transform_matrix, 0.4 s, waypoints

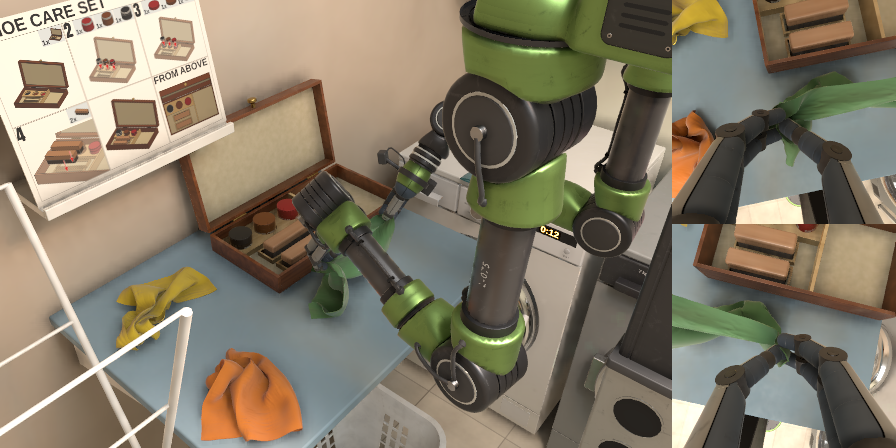R 474 -103 1034, 43 8 -90, 30 -95 6, 0, tips 0 -4 145, 12 2 146, -12 3 147. L 474 96 1034, 42 -7 -90, -29 -95 -6, 0, tips 0 3 145, 12 -7 147, -12 -8 146. Base. Camera -179 808 1815, 53 -61 -59, -75 -66 -1
right matrix: 0.854 0.299 0.426 0.474 0.294 -0.953 0.080 -0.103 0.430 0.057 -0.901 1.034; gripper: 0.000; thumb: 0.000 -0.004 0.145; index: 0.012 0.002 0.146; middle: -0.012 0.003 0.147
left matrix: 0.859 -0.294 0.420 0.474 -0.291 -0.954 -0.071 0.096 0.422 -0.061 -0.905 1.034; gripper: 0.000; thumb: 0.000 0.003 0.145; index: 0.012 -0.007 0.147; middle: -0.012 -0.008 0.146
base: 0.000 0.000 0.000

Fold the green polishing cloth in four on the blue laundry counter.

right matrix: 0.860 0.301 0.412 0.433 0.296 -0.952 0.077 -0.103 0.416 0.056 -0.908 1.002; thumb: 0.000 0.026 0.124; index: 0.012 -0.021 0.133; middle: -0.012 -0.024 0.131
left matrix: 0.880 -0.296 0.371 0.432 -0.295 -0.954 -0.063 0.096 0.372 -0.054 -0.927 1.002; thumb: 0.000 -0.027 0.125; index: 0.012 0.020 0.133; middle: -0.012 0.015 0.134
